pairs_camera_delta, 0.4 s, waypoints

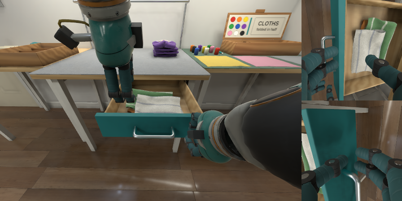R 118 96 305, 1 29 96, -2 96 -29, 9, tips 0 -14 145, 12 14 146, -12 11 147. L -54 -34 261, 1 54 84, 1 -84 54, 40, tips 0 29 146, 12 -28 146, -12 -28 147. Base. Head 0 35. Camera 977, 0 -82 -57

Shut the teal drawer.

R: position x=+0 y=+12 z=+22 rotation rx=+7.4 ry=+0.3 rz=-0.4 grip=-9 thumb thumb_x=+0 thumb_y=+6 thumb_z=+0 index index_x=+0 index_y=-6 index_z=+0 middle middle_x=+0 middle_y=-6 middle_z=+0 | L: position x=+0 y=+0 z=+0 thumb thumb_x=+0 thumb_y=+0 thumb_z=+0 index index_x=+0 index_y=-1 index_z=+0 middle middle_x=+0 middle_y=+0 middle_z=+0
